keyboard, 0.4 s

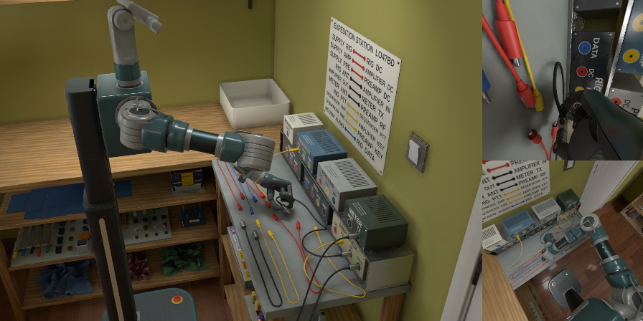R 143 996 1341, 28 64 -72, 90 8 42, 4, tips 17 33 106, 24 59 108, 6 45 62, -10 43 56, -22 42 51. Base. Camera 1031, -1 51 86, 100 1 0

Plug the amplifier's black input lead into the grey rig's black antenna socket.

> d16 r8 s10 i3 q28 x4 thumb 0 -1 0 index 0 1 1
